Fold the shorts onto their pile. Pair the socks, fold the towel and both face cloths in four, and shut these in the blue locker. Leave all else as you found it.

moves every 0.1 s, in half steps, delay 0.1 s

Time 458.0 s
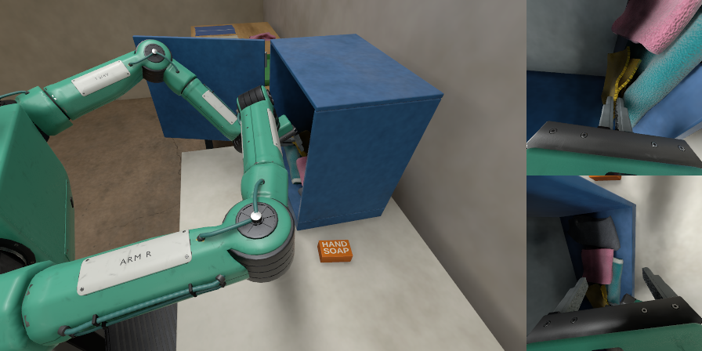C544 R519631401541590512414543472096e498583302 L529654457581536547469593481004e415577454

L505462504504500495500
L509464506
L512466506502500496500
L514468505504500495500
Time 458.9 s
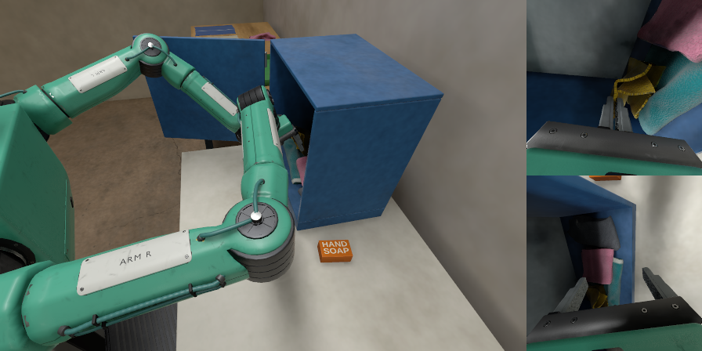C544 R519631401541590512414543472096e498583302 L532644459582531548473595484004e414573454

L515498484496502505500
L520498477496502508500e515510486
L517502479496502508500e513516490
L509514486495502506500e507528500
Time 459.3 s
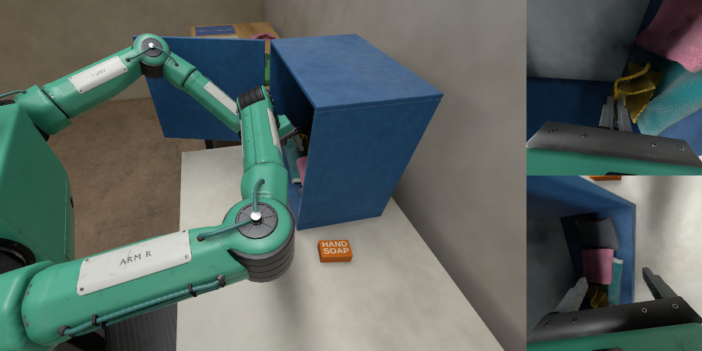C544 R519631401541590512414543472096e498583302 L535644456581535547470594483004e416573452

L500524497496502505500e500540510
L496528508498502504500e497540512
L495526514498502504500e494542515
L495522516498502504500e489536516
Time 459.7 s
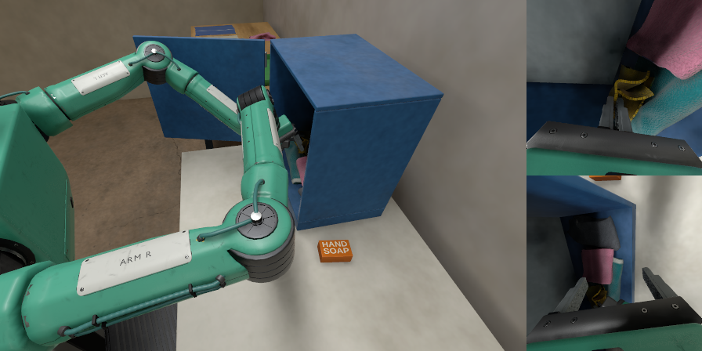C544 R519631401541590512414543472096e498583302 L536649455580540545466592481004e416579453

L493520518498504504500e494530512
L494516522498504504500e496520508
L493516523496502505500
L493514523496502505500
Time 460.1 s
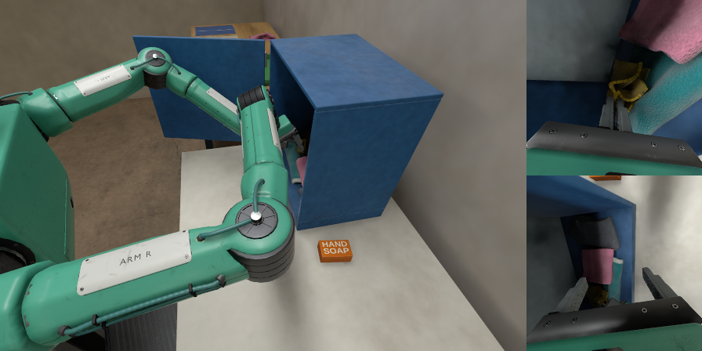C544 R519631401541590512414543472096e498583302 L536653460580542542463591480004e413584457

L493512523e496514505
L495506516500500503500e498518504
hold
hold
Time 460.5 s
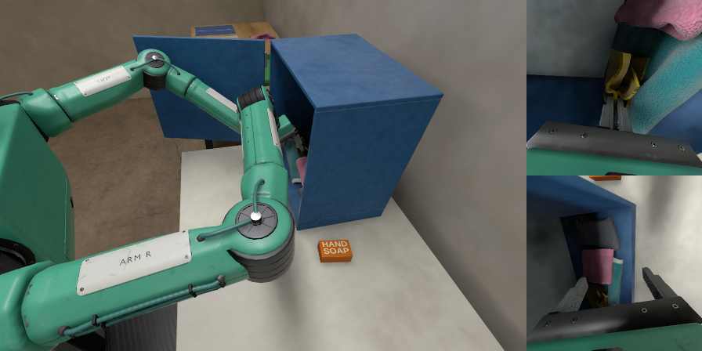C544 R519631401541590512414543472096e498583302 L535656464579545541460589479004e411586459

hold
L498498497
hold
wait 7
L492498496
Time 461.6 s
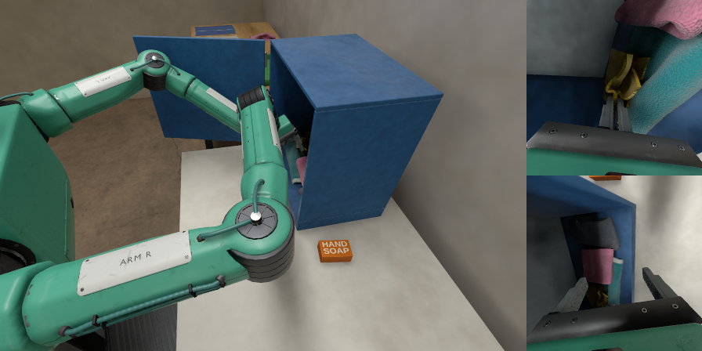C544 R519631401541590512414543472096e498583302 L535656464579545541460589479004e411586459

L484496492
L480496493
L480496493
L480496493
